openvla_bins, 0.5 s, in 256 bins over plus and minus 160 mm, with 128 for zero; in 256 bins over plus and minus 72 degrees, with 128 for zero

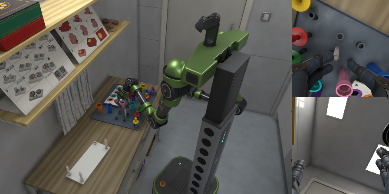R 258 -247 1716, -14 -84 -52, 76 25 -60, 126, tips 0 -75 146, 12 74 147, -12 74 147. L -172 74 1858, -1 78 63, -100 1 -2, 25, tips 0 22 146, 12 -20 147, -12 -21 147. Base. Camera 2122, 1 -78 -63

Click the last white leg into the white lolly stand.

128 128 128 128 128 128 255 128 128 128 128 128 128 128 128 128 131 148 146 128 128 128 37 128 127 128 128 129 128 128 129 128 128 128 128
